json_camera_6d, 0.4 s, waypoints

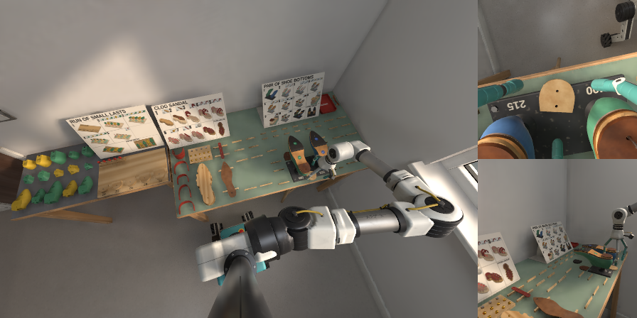R 454 85 1063, 1 41 91, -89 -42 19, 102, tips 0 -57 199, 50 29 199, -50 29 199. Base. Camera 1880, -1 -41 -91
{"arm": {"position": [0.454, 0.085, 1.063], "rotation": [-0.463, 0.812, -0.356, -0.886, -0.420, 0.194], "gripper": 0.102, "thumb": [0.000, -0.057, 0.199], "index": [0.050, 0.029, 0.199], "middle": [-0.050, 0.029, 0.199]}, "base": [0.000, 0.000, 0.000]}

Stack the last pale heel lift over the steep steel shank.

{"arm": {"position": [0.454, 0.083, 1.072], "rotation": [-0.465, 0.813, -0.351, -0.885, -0.424, 0.192], "gripper": 0.075, "thumb": [0.000, -0.045, 0.199], "index": [0.038, 0.022, 0.199], "middle": [-0.039, 0.022, 0.199]}, "base": [0.000, 0.000, 0.000]}
